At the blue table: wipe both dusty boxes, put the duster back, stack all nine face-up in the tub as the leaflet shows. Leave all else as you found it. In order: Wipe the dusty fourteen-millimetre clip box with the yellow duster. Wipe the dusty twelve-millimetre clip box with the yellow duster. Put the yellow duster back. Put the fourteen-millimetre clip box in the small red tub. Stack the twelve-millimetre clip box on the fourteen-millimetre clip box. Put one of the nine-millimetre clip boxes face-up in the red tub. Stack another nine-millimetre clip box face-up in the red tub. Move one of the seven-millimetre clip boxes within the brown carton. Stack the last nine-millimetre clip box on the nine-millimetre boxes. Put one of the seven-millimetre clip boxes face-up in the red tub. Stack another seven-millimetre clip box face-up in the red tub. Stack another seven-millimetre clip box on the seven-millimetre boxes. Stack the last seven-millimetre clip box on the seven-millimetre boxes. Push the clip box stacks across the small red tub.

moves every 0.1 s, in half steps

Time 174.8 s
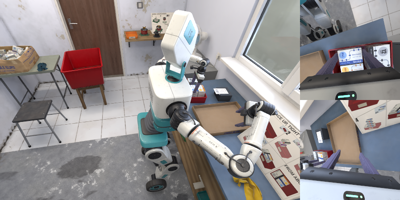C543 R642687405508586550478550416078e594657316 L601717519484599500499500600098e551653564

L502446498500492500496
L504458494502484500500
L506478490502476500495
L507492488502470498500
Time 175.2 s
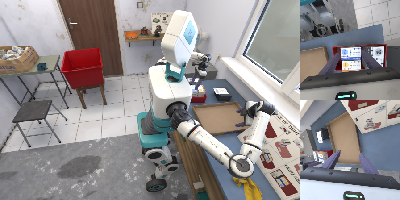C543 R642687405508586550478550416078e594657316 L602708518485599499487499599089e552650563

L507498486502466498495e504494498
L507502486504464498500e506494498
L509502486504464498495e506496498
L509502486502464496500
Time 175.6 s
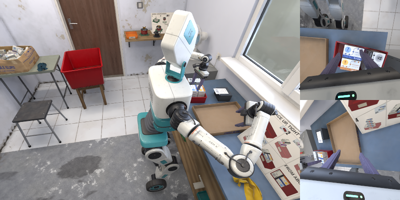C543 R642687405508586550478550416078e594657316 L604708515487599498461497592079e554649563

L509502486502464496495
L507502486504464498500
L507502486504464498496
L509502488502466498500
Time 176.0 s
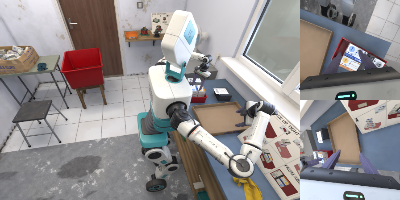C543 R642687405508586550478550416078e594657316 L605708511491600497436496577070e555649562

L509500488502466496495
L509500488502464496500
L507502486504464498495
L507502486504464498500
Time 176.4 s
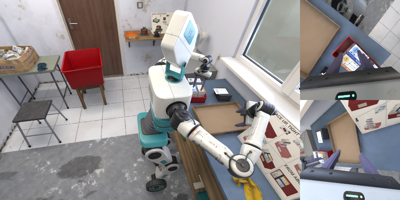C543 R642687405508586550478550416078e594657316 L607709508494600497418497557060e557649561

L509502488502464498495
L509500488502464496500
L507500488504466496495e508490496
L507502488504466498500
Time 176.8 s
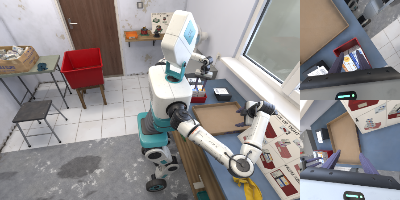C543 R642687405508586550478550416078e594657316 L609709506497600498405498532050e559648560

L509502488502464498500
L509502488502466498500
L507500488502468496500
L504500492502476498500
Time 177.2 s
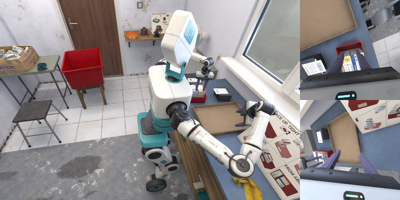C543 R642687405508586550478550416078e594657316 L611709503499600499400499506050e561648559

L504500496502486498497
L502500498500494500497
L500500498500498500497
L500500500500500500497
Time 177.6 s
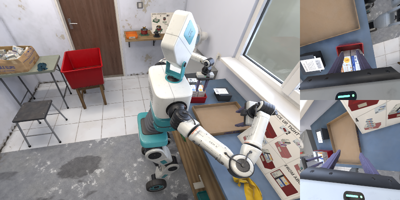C543 R642687405508586550478550416078e594657316 L611709502500600500400500499050e562648558

L500500500500500500497
hold
hold
L500506500
L500514500
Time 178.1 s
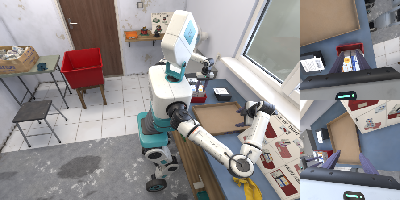C543 R642687405508586550478550416078e594657316 L611710502500600500400500498047e562648558

L498530500
L498548500500502498500
L500562500
L500570500
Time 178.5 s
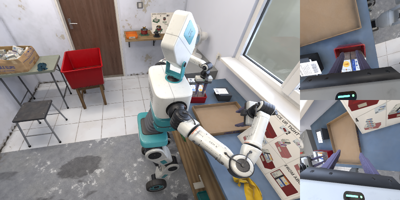C543 R642687405508586550478550416078e594657316 L611720502500600500400500499047e562652559

L500572500
L500570500
L500558502
L500542504
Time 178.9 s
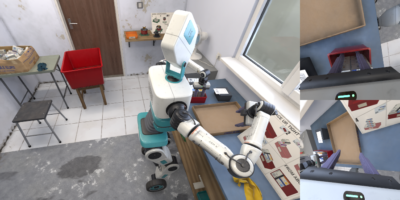C543 R642687405508586550478550416078e594657316 L611735502500600500400500499047e562658558

L500524510
L501510516e490494506
L501504522
L501500524
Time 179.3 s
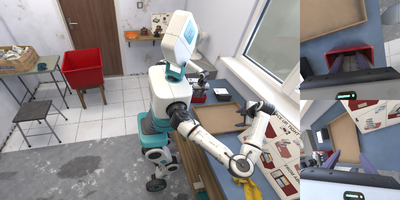C543 R642687405508586550478550416078e594657316 L611738504500600500400500500047e560658559

L499500524
L499500524
L499500524
L499500524
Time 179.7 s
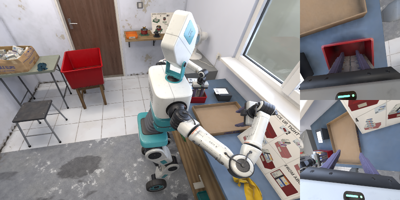C543 R642687405508586550478550416078e594657316 L611738510500600500400500499047e557658561

L499500526
L501500526
L501500524
L501500522
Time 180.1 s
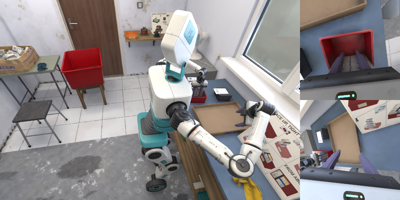C543 R642687405508586550478550416078e594657316 L611738515500600500400500499047e554658563

L499500518
L501500512
hold
L500500504
hold
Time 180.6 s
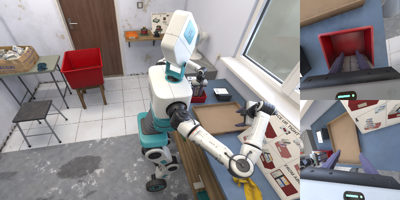C543 R642687405508586550478550416078e594657316 L611738518500600500400500499047e552657563

hold
L500500498
L500498494
L501486486
L501468482500498502500
